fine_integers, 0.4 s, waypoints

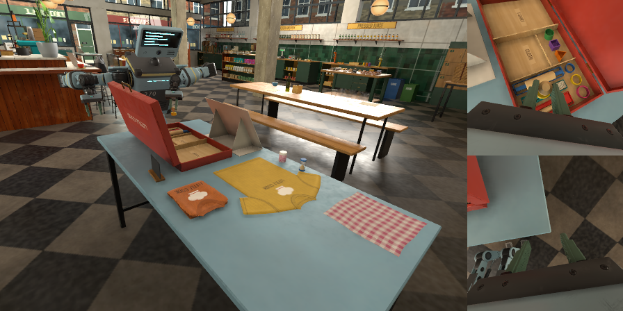R 290 -487 153, 22 1 -98, 5 -100 1, 59. L 514 -51 185, 53 -36 -77, -56 -83 0, 25. Base. Camera 2028 -768 588, -70 58 -41, 63 78 4
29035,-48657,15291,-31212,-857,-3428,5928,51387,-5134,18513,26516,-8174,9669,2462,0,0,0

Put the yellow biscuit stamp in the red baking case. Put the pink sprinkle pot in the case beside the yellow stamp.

29027,-48657,15290,-31202,-859,-3433,5928,50192,-19801,14436,25020,-10546,9191,1100,3,8,-1
